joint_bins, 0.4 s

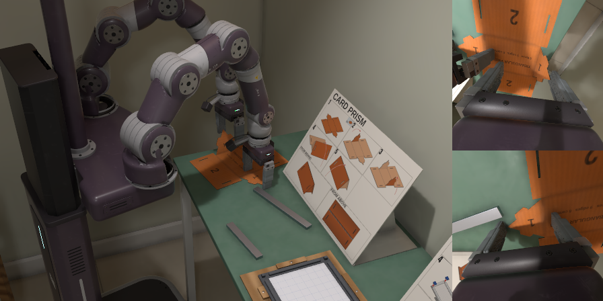R joints -9 35 29 98 2 19 7, 423 -130 13, 0 1 -100, 0 100 1, 94. L joints -22 29 25 96 9 28 14, 423 23 74, 0 -8 -100, -1 100 -8, 94. Torso joints 688. Base. Camera -374 -1266 1058, 43 70 -57, 85 -52 -1

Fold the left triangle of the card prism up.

128 128 128 128 128 128 128 255 139 120 146 123 214 126 39 154 128 128 128 128
